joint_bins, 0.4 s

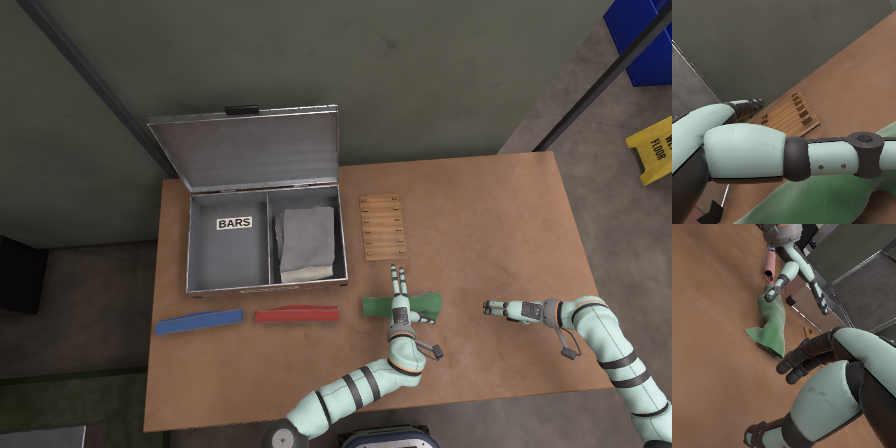R joints 50 56 -31 80 124 -75 -31, 571 -238 917, 8 20 -98, 37 90 21, 51, tips 13 7 105, 18 71 105, 4 71 105. L joints 76 29 -76 84 34 -74 119, 633 -8 892, 37 -18 -91, -93 -7 -37, 81, tips 80 16 71, 22 -120 82, 3 -128 86. Torso joints 236. Base. Camera 489 180 1891, 34 -4 -94, -9 -100 0

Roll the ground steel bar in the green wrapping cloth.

128 128 128 128 128 128 128 161 128 128 128 128 128 128 128 128 128 121 123 127 123 109 131 137 255 134 124 120 128 128 128 128 128 128 128 128 128 128
